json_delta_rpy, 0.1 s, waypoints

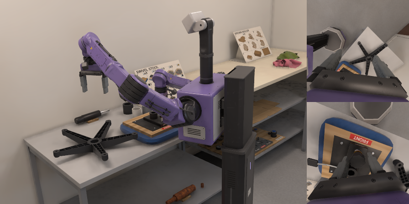R 393 -164 845, 0 0 -100, -17 99 0, 56. L 440 345 1134, 0 0 -100, 98 17 0, 94. Base. Camera -543 1492 1600, 48 -81 -34, -87 -49 -6

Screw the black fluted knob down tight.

{"right": {"position": {"x": -0.4, "y": -1.0, "z": 0.2}, "rotation": {"roll": 0.1, "pitch": 0.0, "yaw": 31.3}}, "left": {"position": {"x": 0.3, "y": -0.8, "z": 0.2}, "rotation": {"roll": 0.1, "pitch": 0.0, "yaw": 0.0}}}
